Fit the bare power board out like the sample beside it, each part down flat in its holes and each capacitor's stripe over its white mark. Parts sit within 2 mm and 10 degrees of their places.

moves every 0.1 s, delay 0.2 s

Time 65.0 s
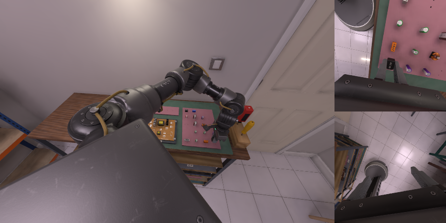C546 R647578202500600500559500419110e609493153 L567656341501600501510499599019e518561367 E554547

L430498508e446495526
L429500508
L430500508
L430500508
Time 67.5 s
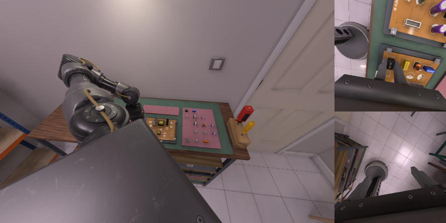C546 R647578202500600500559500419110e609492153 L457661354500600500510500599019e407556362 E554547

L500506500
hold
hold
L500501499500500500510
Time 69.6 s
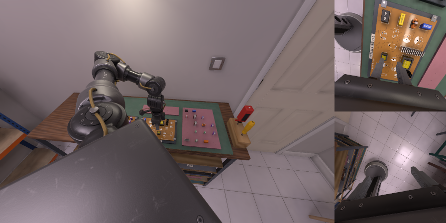C546 R647578202500600500559500419110e609492153 L492651362499600500510500599034e444557379 E554547

L568500515
L567501515
L566501515500500499500e561500497
L559501514e555500494
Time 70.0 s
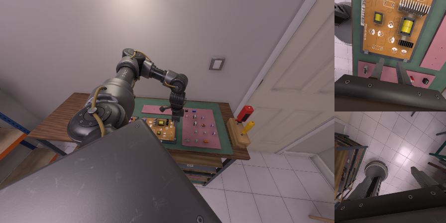C546 R647578202500600500559500419110e609492153 L523651370499600500510500599034e470557382 E554547

L552502512e548502492
L542505510e539504491
L532509508e531506491
L519511505e519506494
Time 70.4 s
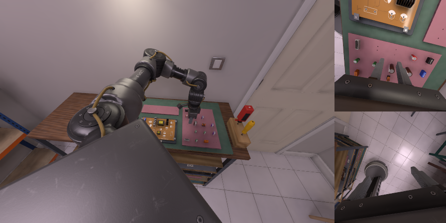C546 R647577202500600500559500419110e609492153 L543651374500600500510500599034e490557379 E554547

L509512502
L501508501
hold
hold
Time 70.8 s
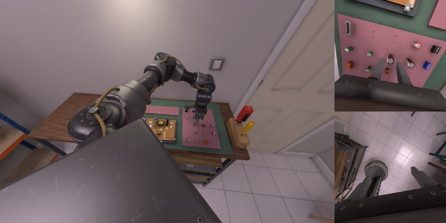C546 R647578202500600500559500419110e609492153 L550655376500600500510500599034e495560377 E554547

L500500500
hold
L500506500
L500515500
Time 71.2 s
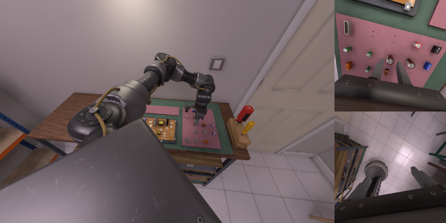C546 R647578202500600500559500419110e609492153 L550656376500600500510500599034e495560378 E554547

L500520500
L500516500
L499509500
L500503500
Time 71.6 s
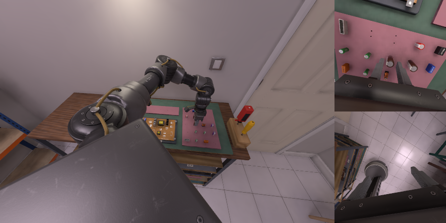C546 R647578202500600500559500419110e609492153 L550662376500600500510500599034e497564377 E554547

hold
hold
L499500500500500500466
hold
hold
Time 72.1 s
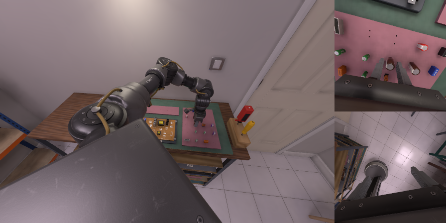C546 R647578202500600500559500419110e609492153 L550663376500600500510500599034e497565377 E554547

hold
hold
hold
hold
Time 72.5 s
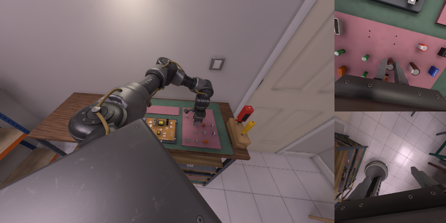C546 R647578202500600500559500419110e609492153 L550663376500600500510500599021e496565377 E554547

hold
L500489500
L498477500
L490467501
L477466501
L459471503
L444481505e444485511
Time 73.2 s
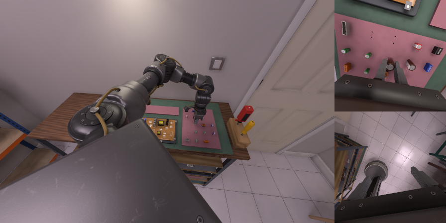C546 R647578202500600500559500419110e609492153 L546652376500600501510499599021e490558379 E554547

L434491506e437490509
L430497506
L428500506
L429499506
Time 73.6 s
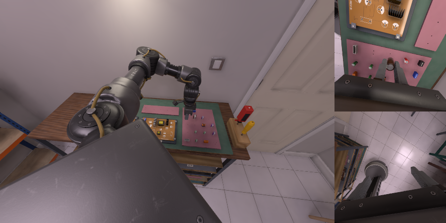C546 R647578202500600500559500419110e609492153 L522647378501600500510499599021e466554382 E554547

L429500506
L430500505
L435501505
L441503505
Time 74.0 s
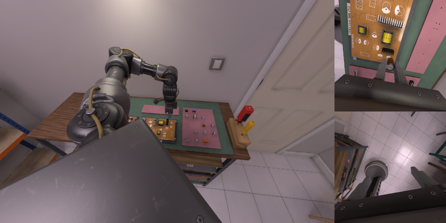C546 R647578202500600500559500419110e609492153 L497647380501600500510500599021e437555378 E554547

L450506504
L461509503
L475516502
L488522502
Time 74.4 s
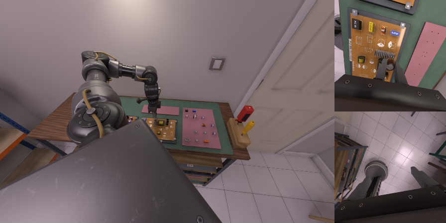C546 R647578202500600500559500419110e610492153 L475648382501600500510500599021e419556370 E554547

L496521501
L500516501
L500509500
hold
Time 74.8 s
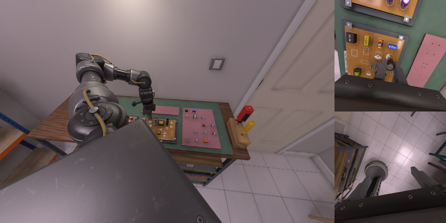C546 R647578202500600500559500419110e609492153 L469656382500600500510500599021e418557370 E554547

hold
hold
hold
L501501500
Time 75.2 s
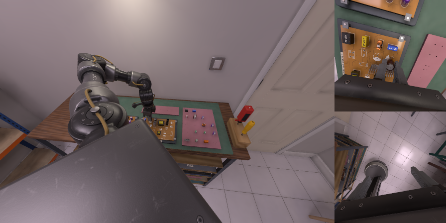C546 R647578202500600500559500419110e609492153 L469658383500600500510500599021e419557370 E554547

L501503500
L500506500
L500507500500501500500
L500505500
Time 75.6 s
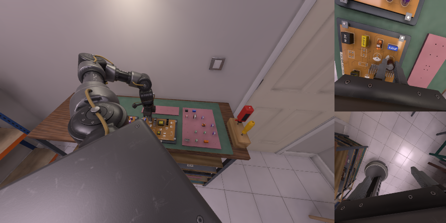C546 R647578202500600500559500419110e609492153 L470659383500600500510500599021e419557370 E554547

hold
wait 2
L500500499500500500510
L500500499500500500506
hold
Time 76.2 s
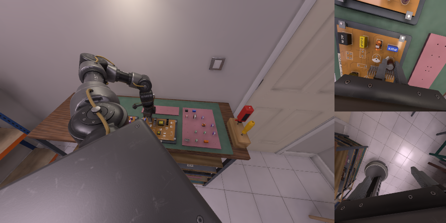C546 R647578202500600500559500419110e609492153 L470660383500600500511500599021e420558370 E554547

hold
L500495500
L501485501
L509478501500505500500
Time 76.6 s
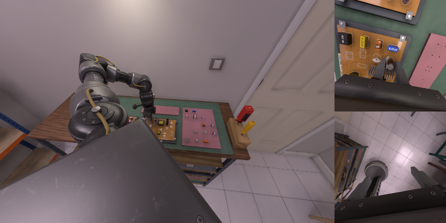C546 R647578202500600500559500419110e609492153 L470660382500600500511500599027e420557370 E554547

L523477503500512500500
L540483504500521500500e533496518
L556490507500530500500e550494523
L566495509500536501507
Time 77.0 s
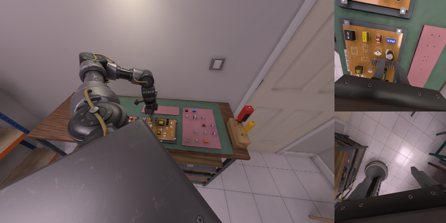C546 R647578202500600500559500419110e610492153 L478652384501600500526500597027e425556373 E554547

L570498508500538501500
L572499508500539500500
L572500507500539500500
L572500508500539499500
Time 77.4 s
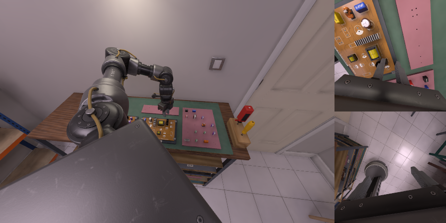C546 R647578202500600500559500419110e609492153 L508650387500600500575500566034e451555381 E554547

L572500508500539499500e572496499
L567500508501537499500e568495495
L561501507501533500500
L551504506501528500500
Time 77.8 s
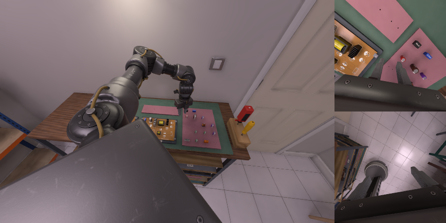C546 R647578202500600500559500419110e609493153 L533651390500600499597500526034e479554381 E554547

L540508505500523499500
L527510504500516499500
L515512502501509500500
L506510501
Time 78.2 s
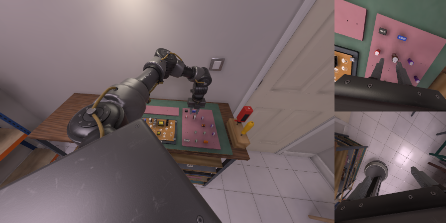C546 R647579202500600500559500419110e610493153 L550654392500600499600500493034e498557377 E554547

hold
L499502500500500499500
hold
hold
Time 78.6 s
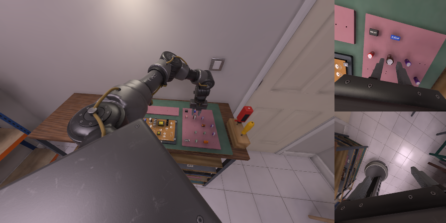C546 R647579202500600500559500419110e610493153 L552657392500600500599500490034e500558376 E554547

L500510500
L500519500
L500520500
L500512500
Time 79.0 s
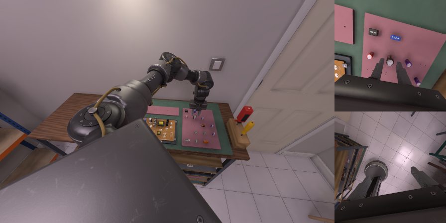C546 R647579202500600500559500419110e610493153 L552661392500600500599500490034e501561376 E554547

L500505500500500500500
hold
hold
L500500500500500500466
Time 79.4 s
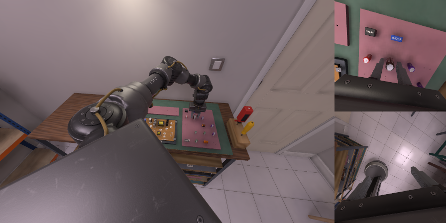C546 R647579202500600500559500419110e610493153 L552664392500600500599500490034e502563375 E554547

hold
hold
hold
hold
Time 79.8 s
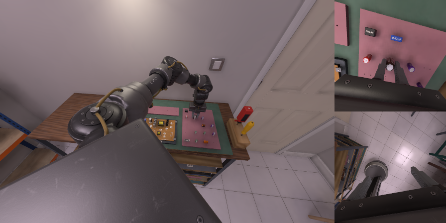C546 R647579202500600500559500419110e610493153 L552664392500600500599500490021e502563375 E554547

hold
L499489500
L497477499500499500500
L488467497500494500500
L475467494500487500500
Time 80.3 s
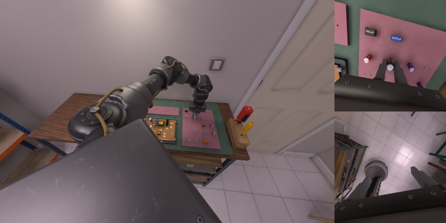C546 R647579202500600500559500419110e610493153 L552662392500600500600500490021e500560376 E554547

L457472490500477500500
L442483487499469500500
Re500500500 L432492485499464500500e431496510
L429498484499462500500
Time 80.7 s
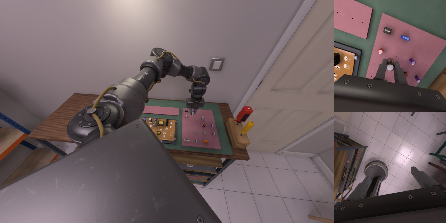C546 R647579202500600500559500419110e609493153 L540650390500600501599499513021e481555381 E554547

L428500482499461501500
L429501482499461501500
L429500483499461500500
L429501483499462500500
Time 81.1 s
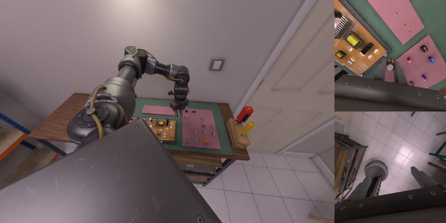C546 R647579202500600500559500419110e610493153 L509649382500600501576499565021e453555382 E554547

L432501484499464500500
L439502485500467501500
L447504487500471501500
L457508490500476500500
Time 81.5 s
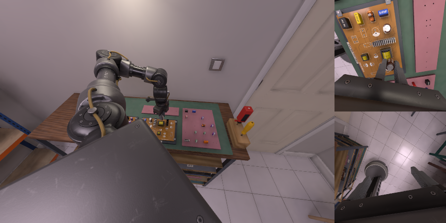C546 R647579202500600500559500419110e610493153 L482649376500600500535500594021e427556374 E554547

L471515493499484500500
L483520496500491500500
L493520499
L498516500
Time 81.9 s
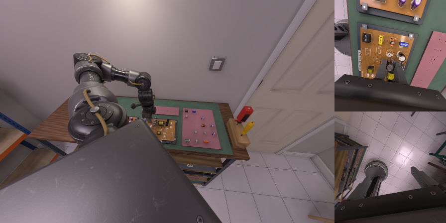C546 R647579202500600500559500419110e610493153 L469653373500600500512500599021e416557368 E554547

L501509500
hold
L500500500
hold
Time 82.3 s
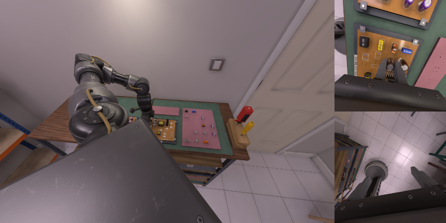C546 R647579202500600500559500419110e610493153 L468659372500600500510500599021e416557368 E554547

hold
L500501500
L500503500
L500506500
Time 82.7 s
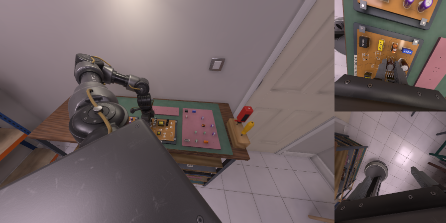C546 R647579202500600500559500419110e610493153 L468659373500600500510499599021e417557368 E554547

L500508500
hold
hold
hold
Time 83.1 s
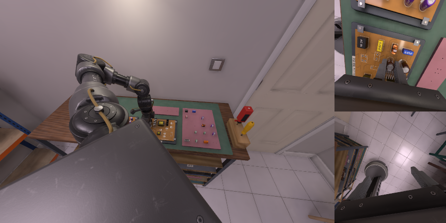C546 R647579202500600500559500419110e610493153 L468661373500600500510500599021e418558369 E554547

L500501500500500500510
L500501500500500500506
hold
L500500500
L501494500
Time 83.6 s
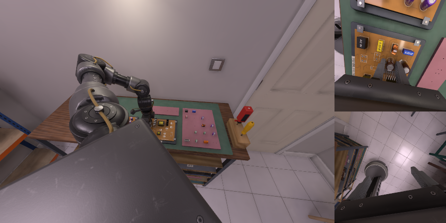C546 R647579202500600500559500419110e610493153 L468662373500600500510500599027e418558369 E554547

L501485500
L509480500
L522482499
L540487500e535499519
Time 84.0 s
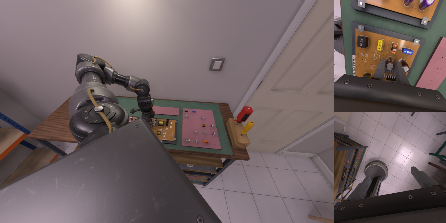C546 R647579202500600500559500419110e610493153 L469658373500600500510500599027e417557369 E554547

L555493501e553500525
L566496502e566500526
L570499502e572501522
L572499501e574499517
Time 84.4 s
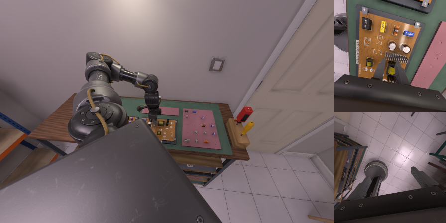C546 R647579202500600500559500419110e610493153 L486654373500600501510499599027e436557377 E554547

L572500500
L573500500
L573499501
L572500501
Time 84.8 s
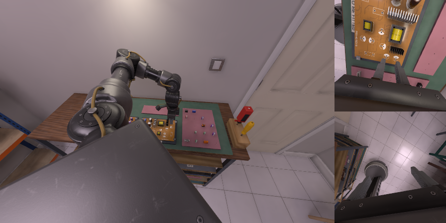C546 R647579202500600500559500419110e610493153 L518653374500600500510500599027e465557382 E554547

L571500501
L567501501
L561501501e560501483
L550504501
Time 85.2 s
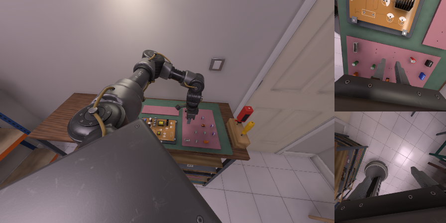C546 R647579202500600500559500419110e610493153 L546653374500600500510500599027e492559379 E554547

L541508501
L528511501
L514513501
L505511501
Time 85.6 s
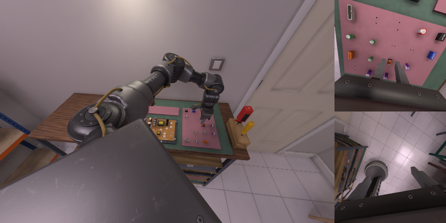C546 R647579202500600500559500419110e609493153 L564656374500600500510500599027e509561372 E554547

L501506500
hold
hold
hold
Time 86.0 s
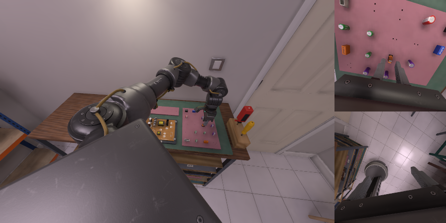C546 R647579202500600500559500419110e610493153 L565659374500600500510500599027e511563371 E554547

L500510500
L499519500
L499520500
L500512500
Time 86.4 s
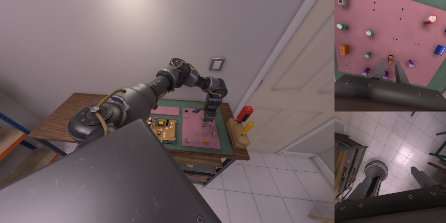C546 R647579202500600500559500419110e610493153 L565663374500600500510500599027e511565370 E554547

L500506500
hold
hold
L500500500500500500473
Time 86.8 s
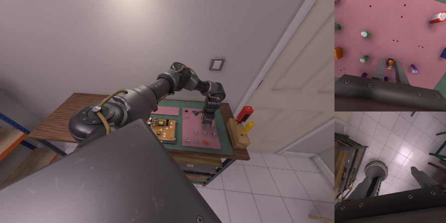C546 R647579202500600500559500419110e610493153 L565666374500600500510500599027e512567370 E554547

L500500500
hold
hold
hold
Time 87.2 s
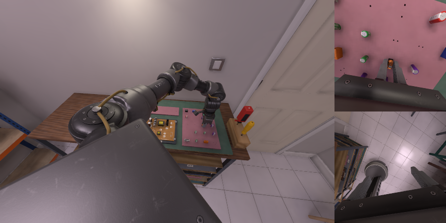C546 R647579202500600500559500419110e610493153 L565666374500600500510500599012e512567369 E554547

hold
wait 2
L499488500
L496477499
L484472498
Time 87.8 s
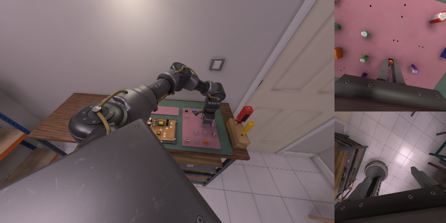C546 R647579202500600500559500419110e610493153 L565665374500600500510500599012e511567370 E554547

L468477496e468481517
L450484495
L437491493
L427497492
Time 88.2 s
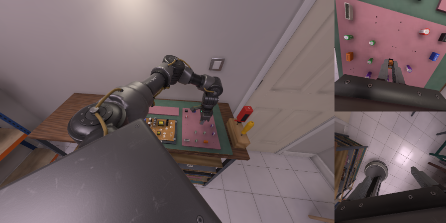C546 R647580202500600500559500419110e610493153 L551655373500600501510499599012e499560376 E554547

L426498492
L425500491
L426500491e430496504
L426500491e430495499
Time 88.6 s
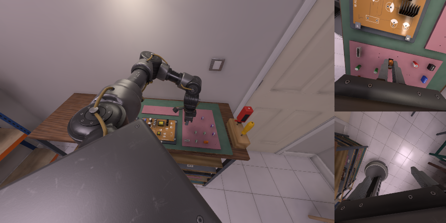C546 R647579202500600500559500419110e610493153 L521655369501600501510499599012e472560382 E554547

L427500491e431496493
L426501491
L429500492
L434502492
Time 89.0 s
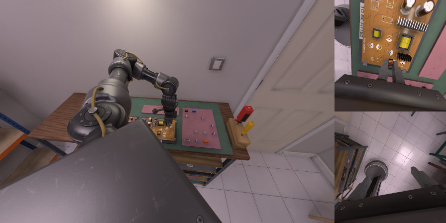C546 R647579202500600500559500419110e610493153 L496654366501600501510499599012e443558380 E554547

L441503493
L454507495
L465511496
L480513498
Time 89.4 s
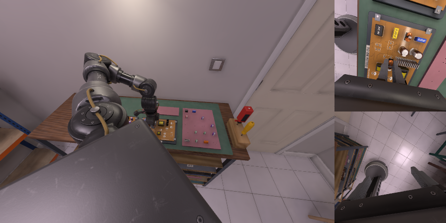C546 R647579202500600500559500419110e610493153 L472656363500600500510499599012e420557370 E554547

L491513499
L498509500
hold
hold
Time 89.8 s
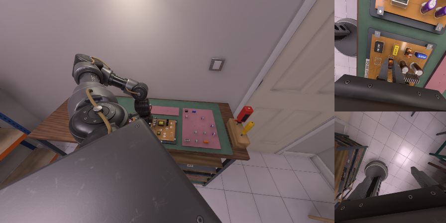C546 R647579202500600500559500419110e610493153 L467661363500600500510500599012e416558368 E554547

hold
L500500500
L500502500
L500506500
